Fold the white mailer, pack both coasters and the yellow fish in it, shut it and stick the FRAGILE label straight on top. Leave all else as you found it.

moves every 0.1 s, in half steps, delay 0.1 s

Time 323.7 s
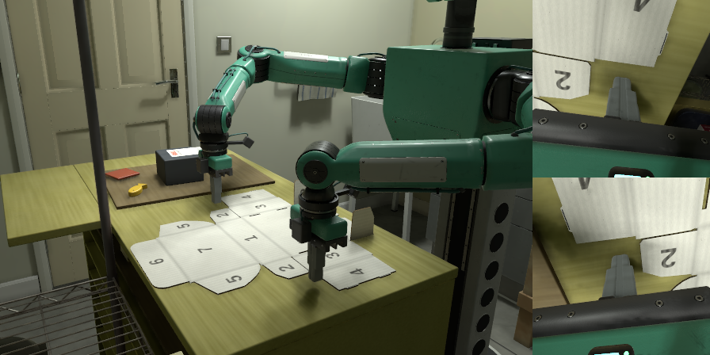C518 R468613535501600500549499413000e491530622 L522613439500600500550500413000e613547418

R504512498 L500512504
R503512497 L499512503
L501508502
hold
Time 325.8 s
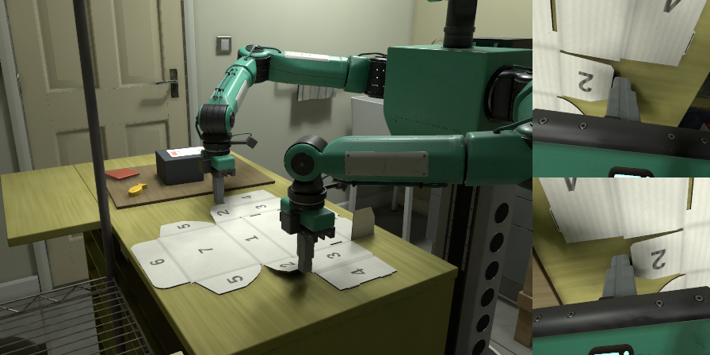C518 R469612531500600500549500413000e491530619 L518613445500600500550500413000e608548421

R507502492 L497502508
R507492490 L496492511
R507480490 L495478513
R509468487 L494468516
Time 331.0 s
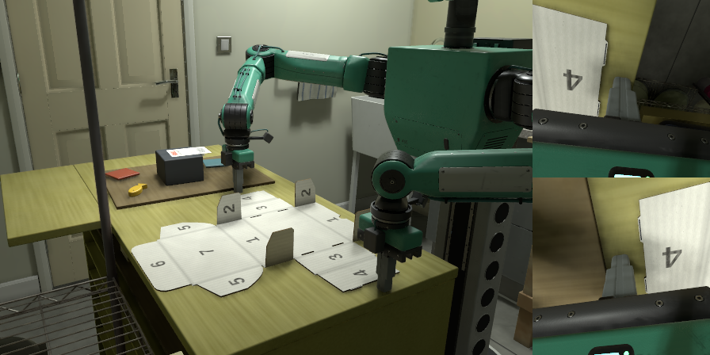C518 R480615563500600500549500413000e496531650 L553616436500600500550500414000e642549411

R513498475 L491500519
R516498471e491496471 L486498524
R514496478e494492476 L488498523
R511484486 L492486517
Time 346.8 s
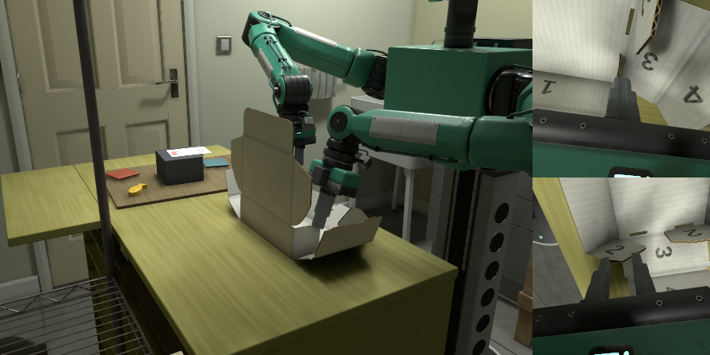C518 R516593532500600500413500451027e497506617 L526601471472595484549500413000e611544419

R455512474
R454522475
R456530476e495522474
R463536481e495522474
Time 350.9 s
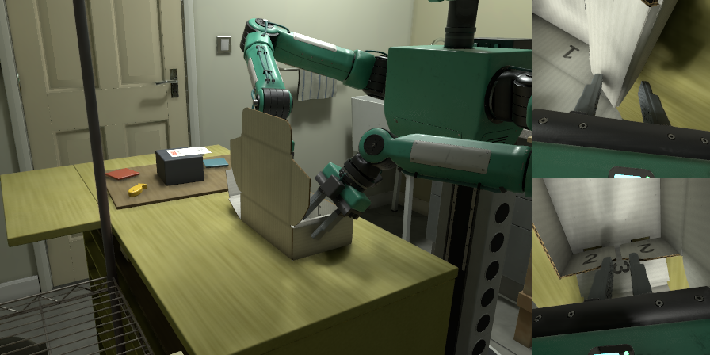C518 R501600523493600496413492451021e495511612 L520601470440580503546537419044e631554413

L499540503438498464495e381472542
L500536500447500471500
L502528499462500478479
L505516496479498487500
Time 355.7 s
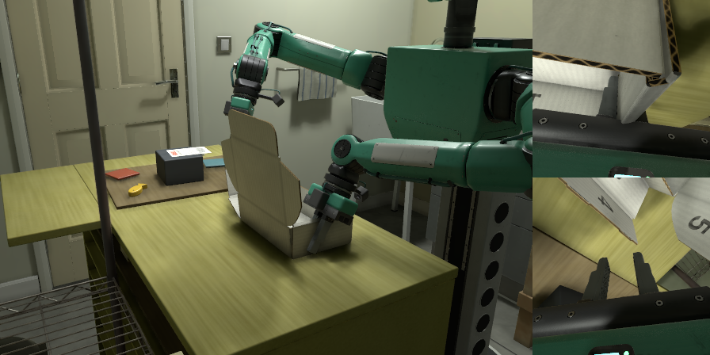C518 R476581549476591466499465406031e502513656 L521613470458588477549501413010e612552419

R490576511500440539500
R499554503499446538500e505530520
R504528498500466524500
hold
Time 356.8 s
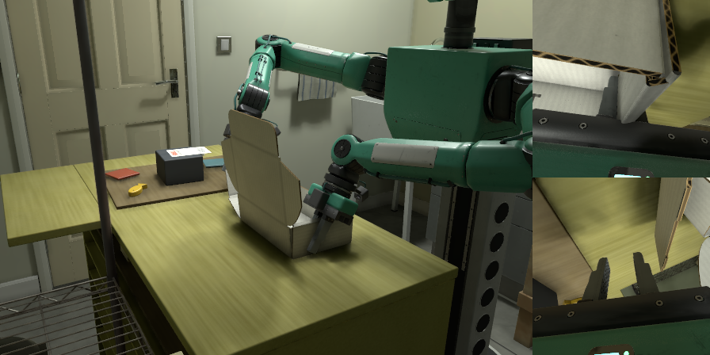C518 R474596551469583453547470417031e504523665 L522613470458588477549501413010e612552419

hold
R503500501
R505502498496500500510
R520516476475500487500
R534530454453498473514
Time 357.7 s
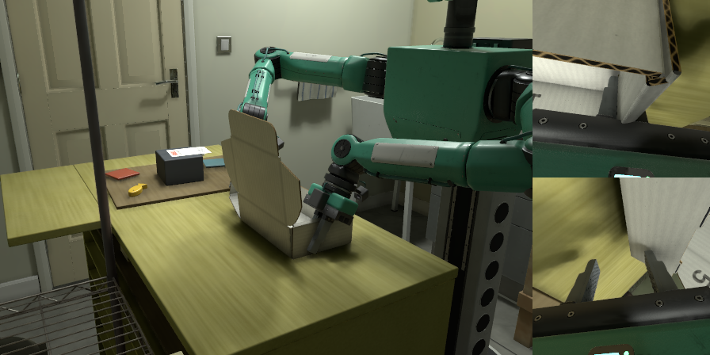C518 R482601539485564424536432436059e504534667 L522613470458588477549500413010e612552419

R539490436 L502516499
R537484442500498500500
R534482448515500509500
R527486457529500516491e471480434
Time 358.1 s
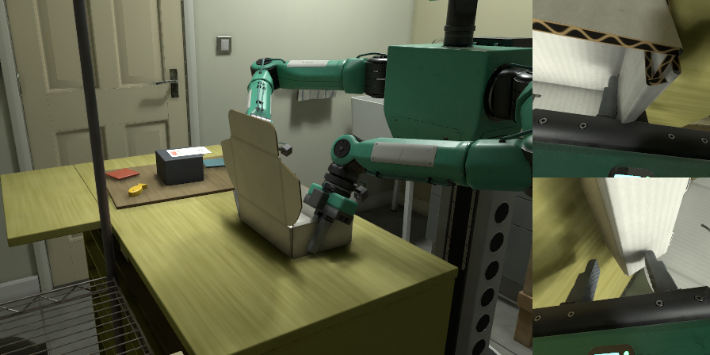C518 R489599527490553416530421447059e501543662 L522613470458588476550500413010e611551419

R522498466545500526500e467452412 Le499516503
R515512476556500532496
R512524484564500535500
R507532490564500535497e480446367
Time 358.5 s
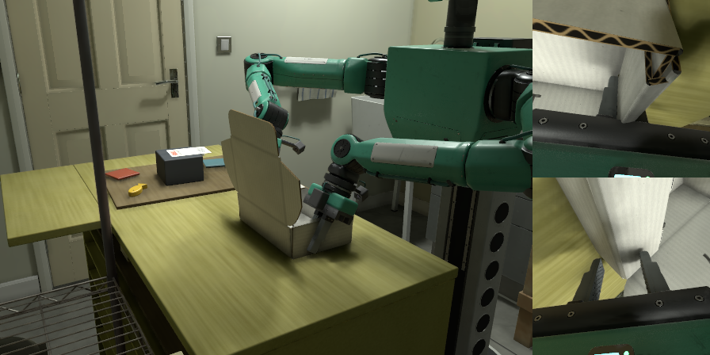C518 R493598519479572434542445427047e494536645 L522613470458588476550500413010e611552420

R504538494564500535500e490448355
R501540497562500536495e499460356
R502536499553500529500e506474377
R501528502538500520479
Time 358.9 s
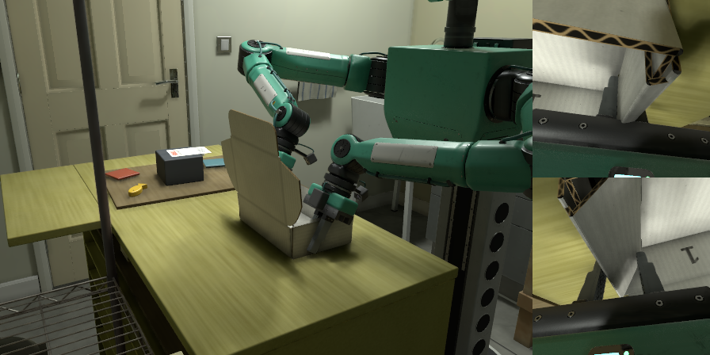C518 R494606518458586471550495413039e492525617 L522613470458588476550500413010e611552420

R499516507521500513500
R502516504506500504490
R501516506499502498490
R501514506496500495490
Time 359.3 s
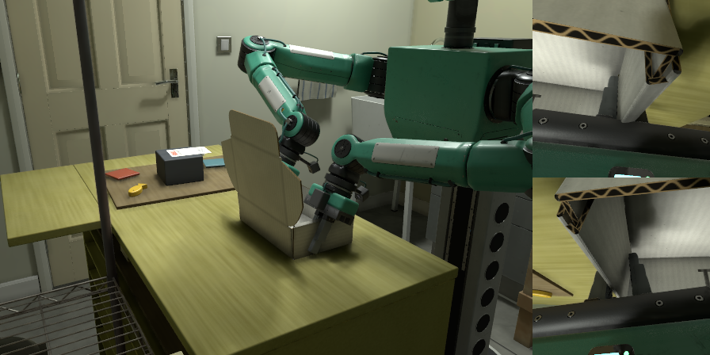C518 R493608519449585485549515414020e493523607 L522613469458588476550500413010e612552419

R502512504490500493492
R502510504488502492493
R502510504491502495494
R502508504499502498495
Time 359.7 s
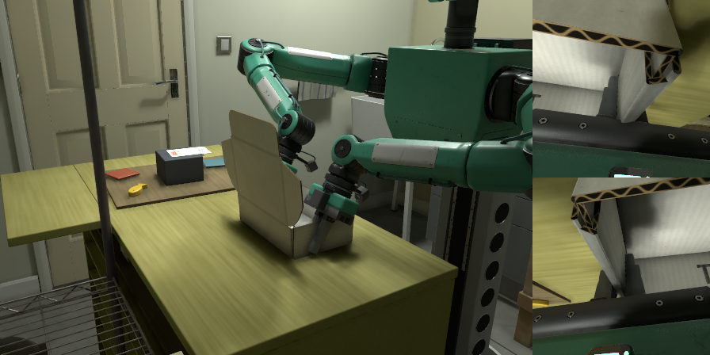C518 R493609519454586477550504414010e492526614 L522613469458588476550500413010e612552419

R500508504504502500495
hold
hold
R503510501502500499508
R504512498499500498500
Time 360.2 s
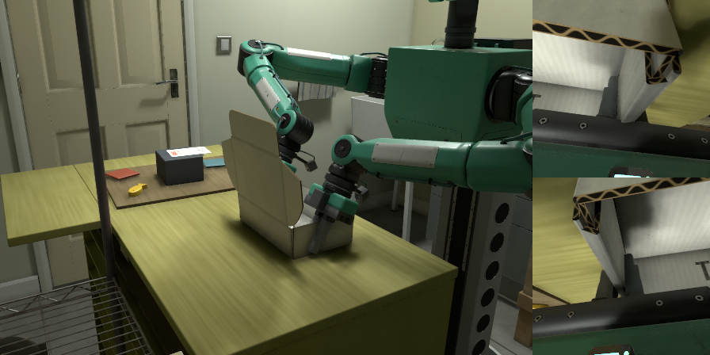C518 R493609519455586476550501413009e492526615 L522613470458588476550500413010e611552419

R504520498
R504528498499500498500
R504534498e499516487
R504538498
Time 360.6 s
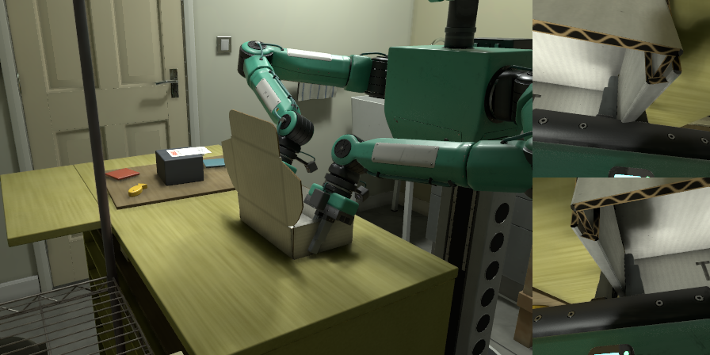C518 R493610519455585475549500413010e492527615 L522613470458588476550500413010e611552419

R504540498
R504538498
R504536498
hold
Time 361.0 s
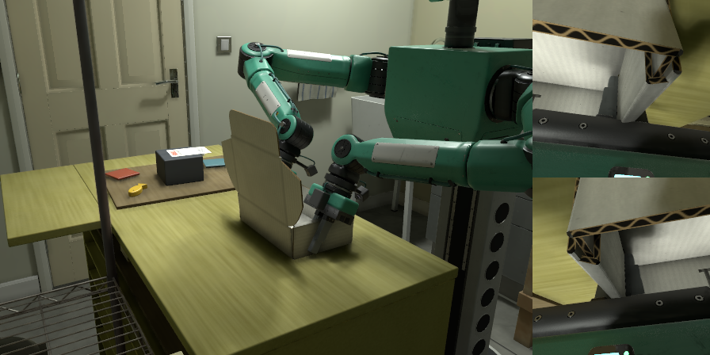C518 R493612520456586476549500413010e492528614 L522613470458588476550500413010e611552419

hold
hold
R501536497
R500540496
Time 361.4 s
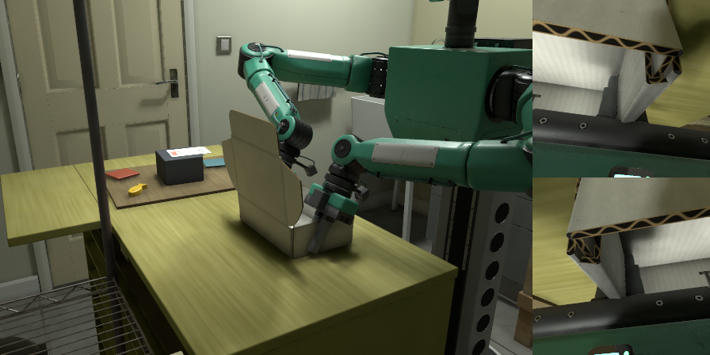C518 R494613520457587476549501413010e492528614 L522613470458588476550500413010e611552419

R500540496
R500540496
hold
hold
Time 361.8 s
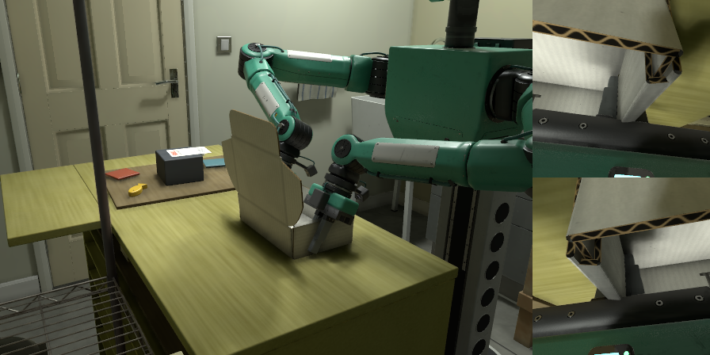C518 R494613520457587477549501413010e492529614 L522613470458588476550500413010e611552420

hold
hold
hold
hold
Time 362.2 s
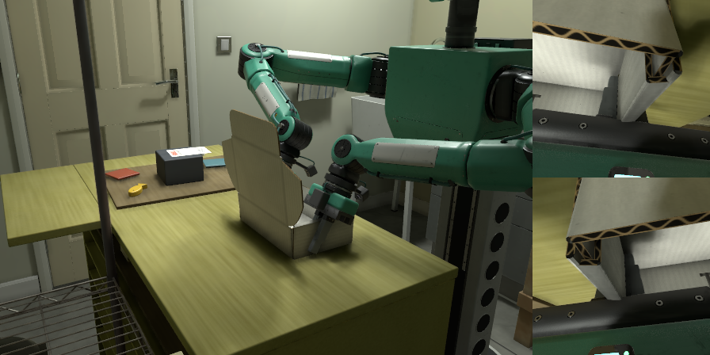C518 R494613520457587477549501413010e492529614 L522613470458588476550500413010e611552420

hold
R501514497495498504514
R504490498e501494506
R507476501e503486501
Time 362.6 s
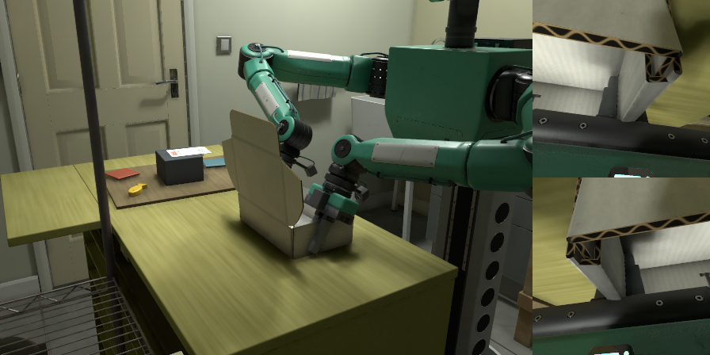C518 R494613520458588476550500413020e492529614 L522613470458588476550500413010e611552420

R511466504497502503500
R512458508505502498500
R515454509514502492500
R517448508523504483500
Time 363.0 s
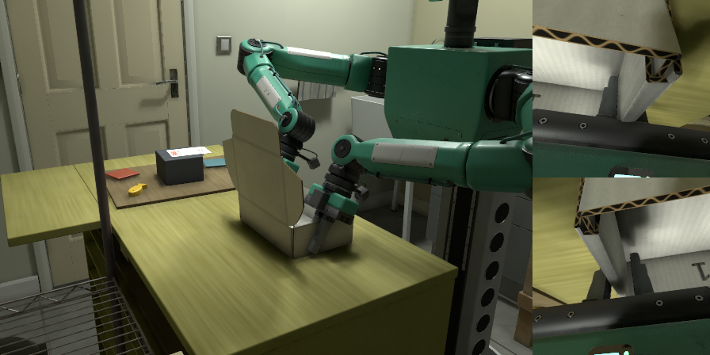C518 R496607520458588477549501413024e492524615 L522613470458588476550500413010e611552419

R518448510531506477500
R518450512536506473500
R518454512536504473476e512468459
R513468509536504473500
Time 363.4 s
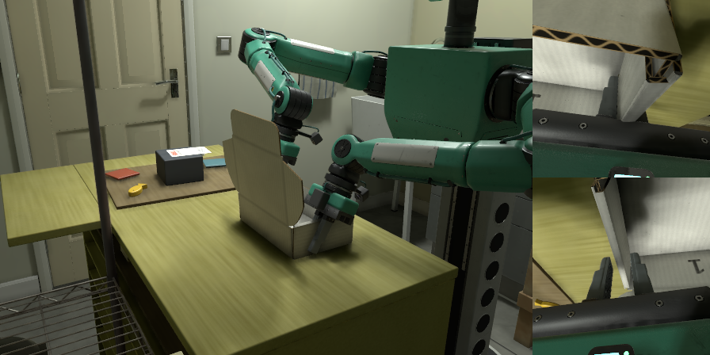C518 R499596523471596498547512413024e494517610 L522613470458588476550500413010e611552420

R510488507535504475500
R506500504521504484500
hold
hold
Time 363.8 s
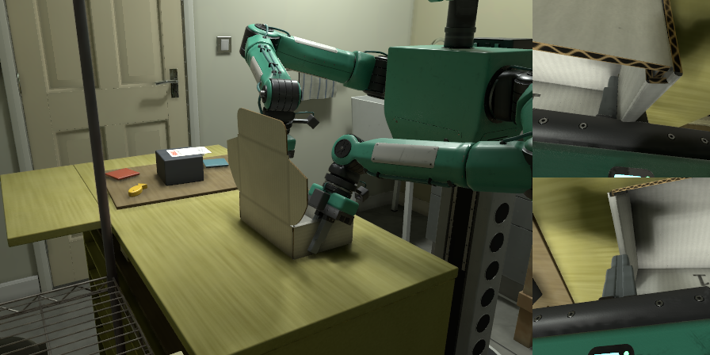C518 R501592524488597520548524416000e496515602 L522613470458587476550500413010e611552420

hold
hold
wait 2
R499502503
R497502503
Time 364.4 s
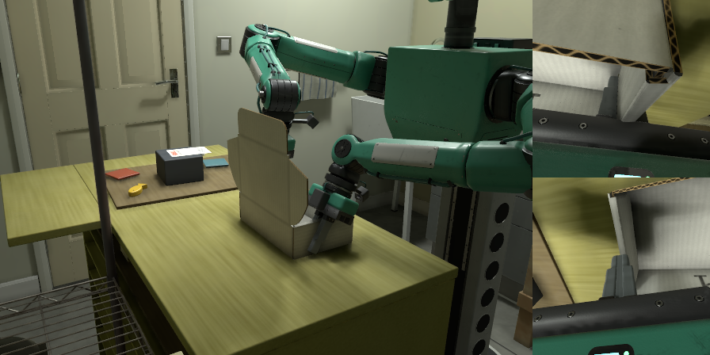C518 R501592524488597521548524416000e496515602 L522613470458587476550500413010e611552419

hold
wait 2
L499522503
L499528503498500505510
L499536503498500505503
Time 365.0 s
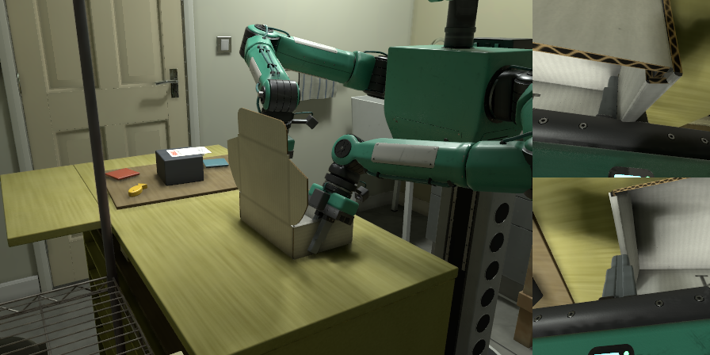C518 R501592524488597521548524416000e495515602 L522613470458587476550500413010e611552419

L501542502
hold
L500540500
hold
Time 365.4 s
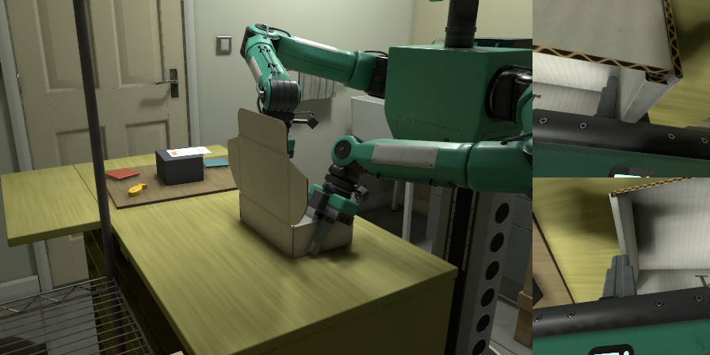C518 R501592524488597520548524416000e495515602 L522614470458588477550501413013e611552419

hold
hold
L501540497489500505509
L504540494486500502500
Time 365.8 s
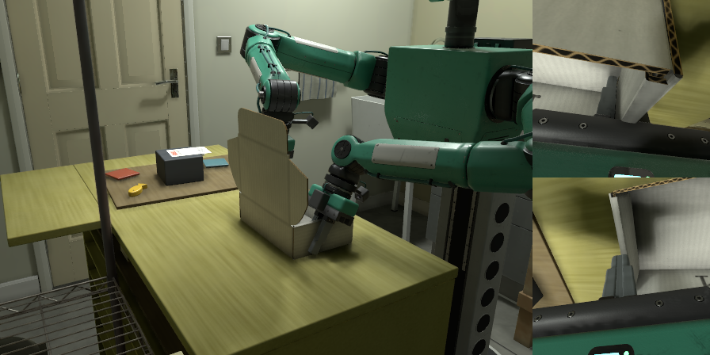C518 R501592524488597521548524416000e495515602 L522614470459588477550501413013e611552419

L504542494483500501500
L503544497485500500500
L503544497
hold
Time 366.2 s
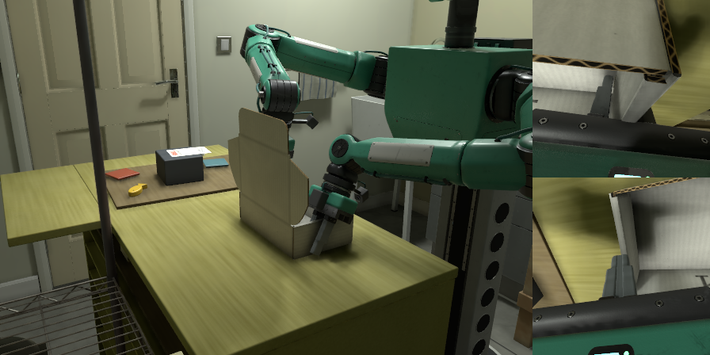C518 R501592524488597521548524416000e495515602 L522614469461588472548494413023e609551420

hold
R502480514497500497500 L502518499496496506500
R508460533491500495500 L503494503500496509503
R519444562489500494500 L505478506500498509500
R530440585488500492500 L509466509
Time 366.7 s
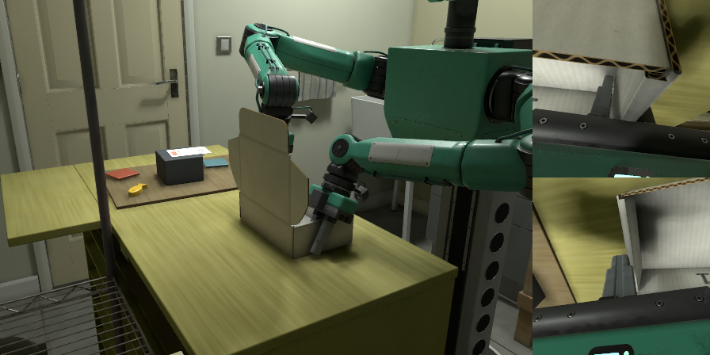C518 R502589527490598518548521415000e495514608 L522613469461588473549496413025e610551420

R537450602488500492500e508484619 L515456513498498496500
R539466607489500494500e513494621 L519450513502496484500
R539478607490500493500e518504623 L516448512505496472500
R537482602490500492500 L516448512505494463500
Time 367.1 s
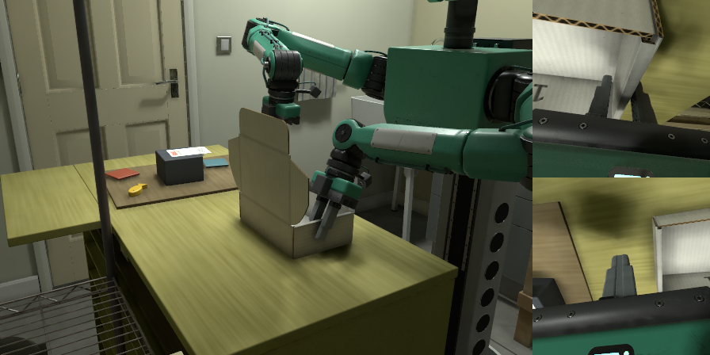C518 R508578547494599509549511414000e497510633 L525605471464589473550494414025e609547420

R531486583490500492500 L519448513505494458500
R523490560490500493500 L517450514506494456475
R514496531494500496500 L516470510506494456500
L510488508506494460500e458478528
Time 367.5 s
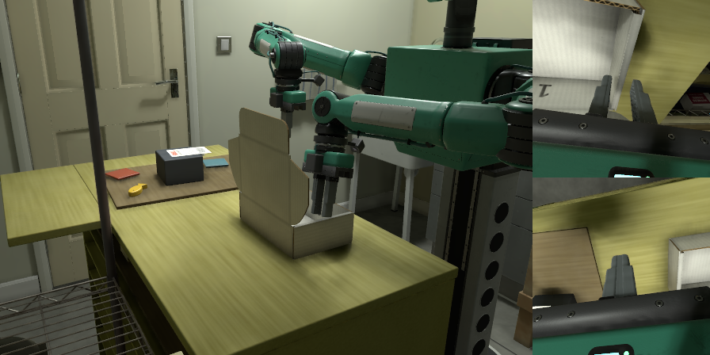C518 R514575564499600501550501413000e502514656 L528594474492597476550483415022e601539424

L505498502504496474500e473482519
L504500498
hold
L504496500501500502500
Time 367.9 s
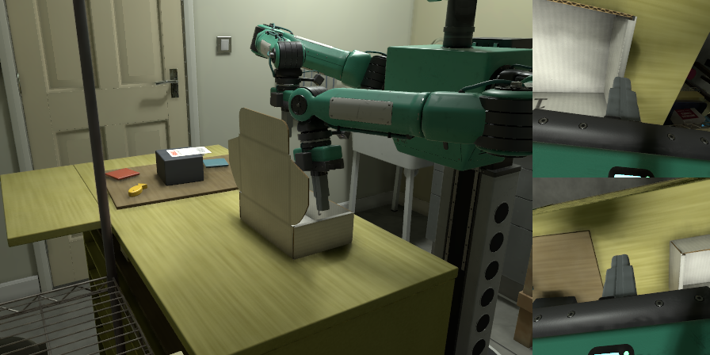C518 R515575566500600500550500413000e502515658 L529593475513597479548475416000e595536428

hold
hold
hold
hold
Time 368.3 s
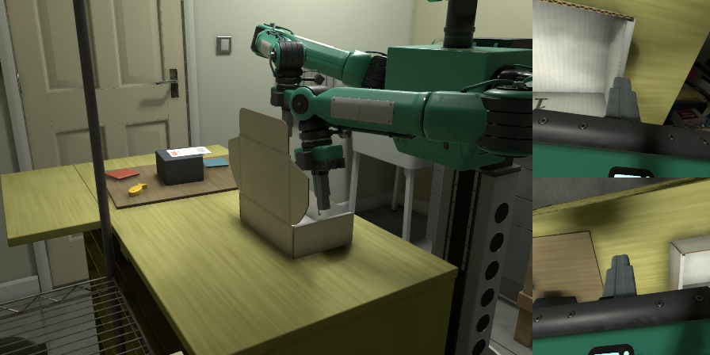C518 R515575566500600500550500413000e502514658 L530593475512597479549476416000e596536428

R504498498 L504502498
hold
hold
R503498501
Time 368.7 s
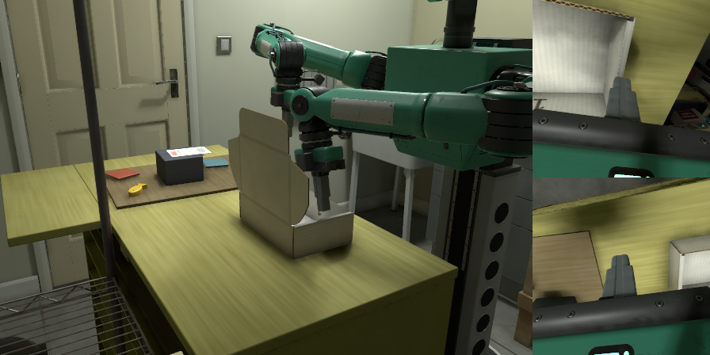C518 R515575565500600500550500413000e502514657 L530593475512597479549476416000e596536428

L502498499
hold
L502504499
L503512497
L503518497
L504520498
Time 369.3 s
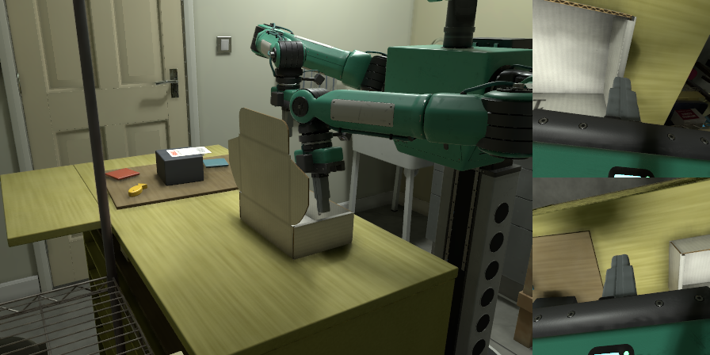C518 R515575566500600500550500413000e502514658 L530594474512597479549476416000e596536428

L504518500
L503516501
L502516499
L502524499
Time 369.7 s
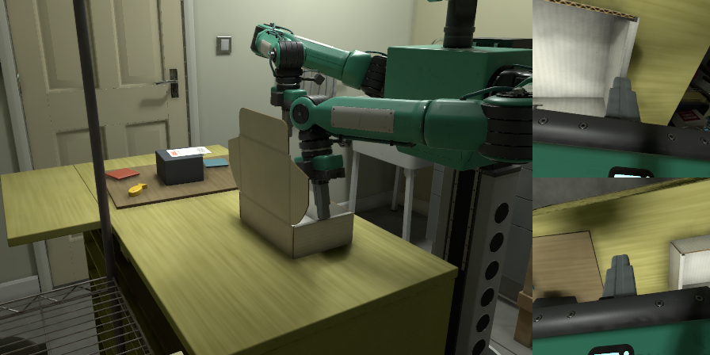C518 R515575566500600500550500413000e502514658 L530597474512597479549476416000e596538428

L504526498
hold
L504526498
R501498497
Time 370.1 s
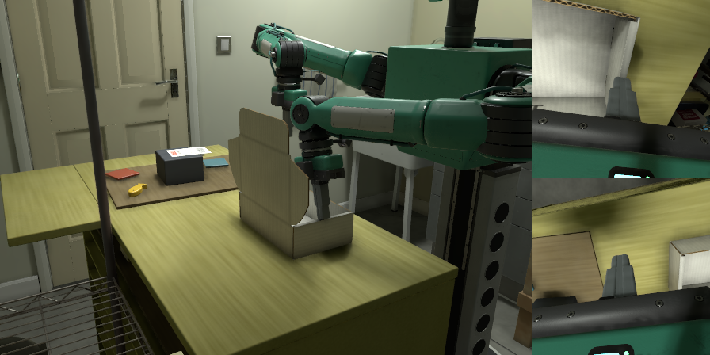C518 R515575566500600500550500413000e502514657 L530598474512597479549476416000e596538428

hold
L504528498
L504532498
L504534498
hold
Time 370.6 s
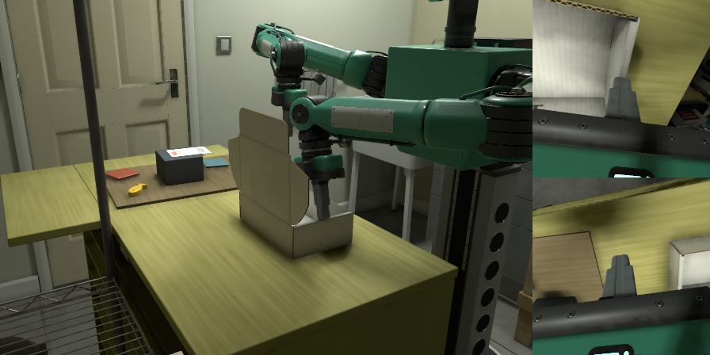C518 R515575566500600500550500413000e502514657 L530598474512597478549475416000e595538428

hold
L504538498
L504540498
L504542498
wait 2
L504530498
L504518498
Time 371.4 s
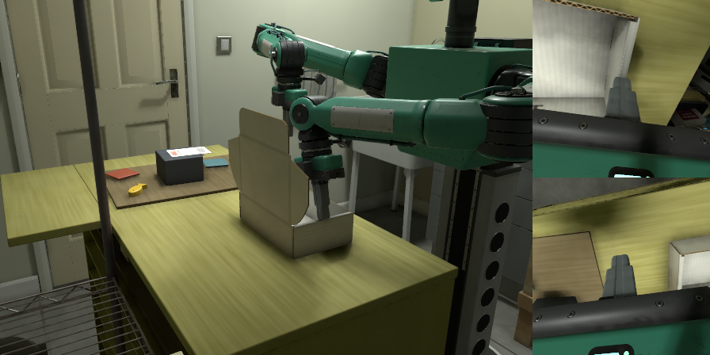C518 R515575566500600500550500413000e502514657 L530598474512597478549475416000e595538428

L504508498
L504500498
hold
hold
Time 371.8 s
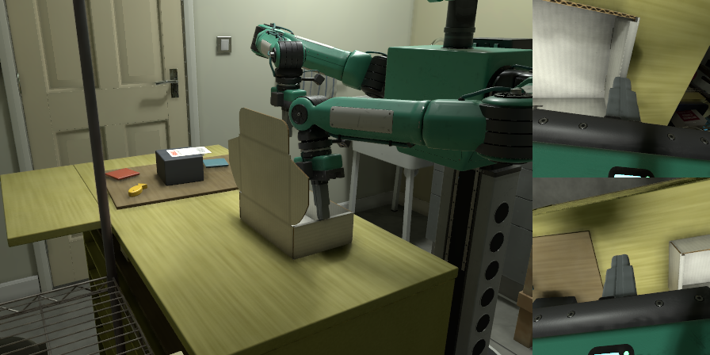C518 R515575565500600500550500413000e502514657 L530597474512597479548475416000e595538428

L504500500
hold
R501500502500502500540 L504496500
R492504512500504500540 L506472499
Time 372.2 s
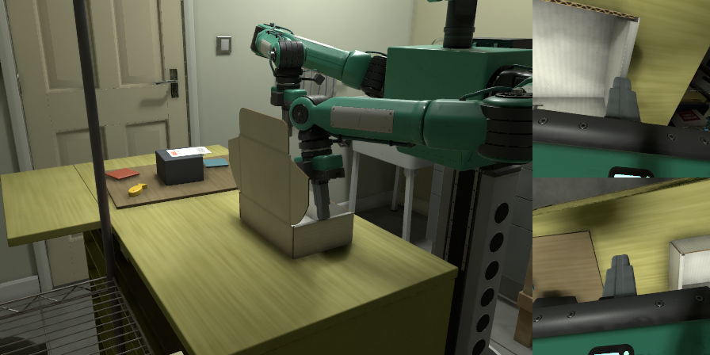C518 R515575565500600500550500413000e502514657 L530597474512597479549476416000e596538428

R482510528500508500540 L514442496e508448499
R471514544500510500540 L537420481503500501500e536426484
R463516554500512500540 L564414462505500502500
R460518557500512500533 L587434441509500505500
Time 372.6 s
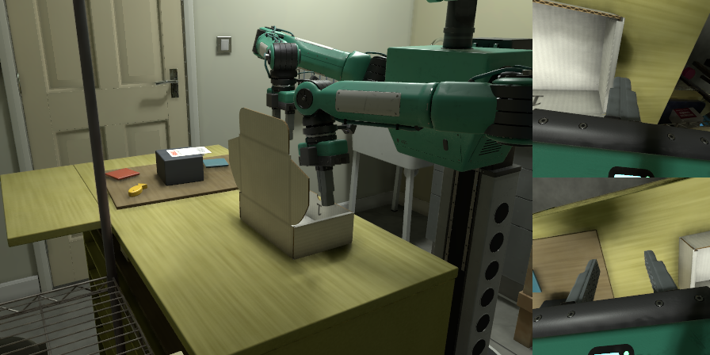C518 R511577571500600500545500411069e505517663 L533587472512597480549476416000e600529426

R459520556500512500500 L600460429510502507500
R458520554500510500500e527522545 L603474423511500504500
R457518556501510502500 L603476423511500504500
R458518558501512502500 L604476425511500504500
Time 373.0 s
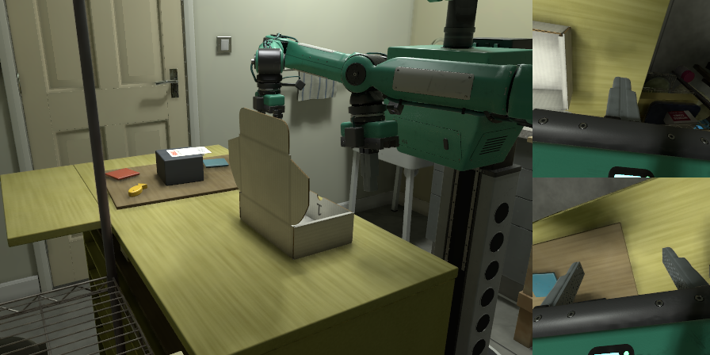C518 R501581583501600499538499407102e510523676 L552577459507599486549484414000e626526415

R460518557503512501500 L606474424509500505500e648512482
R468514545500510500500 L606474424509500505500
R477510532500510500500 L601476426511500504500
R490504516 L579482442511500504500
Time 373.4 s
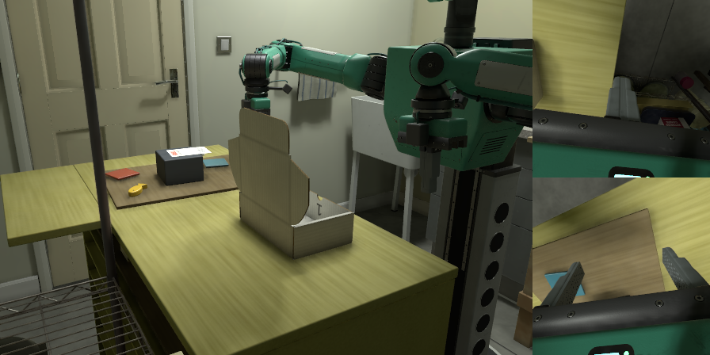C518 R493585594500600500530500405102e516528684 L574571443503600493549493413000e657530411

L556488459509500505500
R500500500 L528494479505500502500
hold
L501498502500500500500
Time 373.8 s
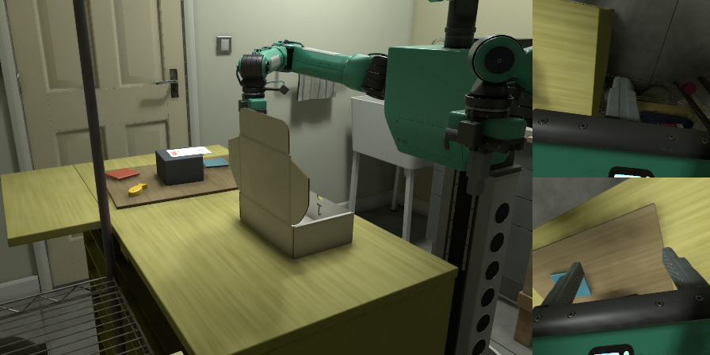C518 R491585596500600500527500404102e517529685 L587568433500600500549500413000e675533413

hold
hold
hold
hold
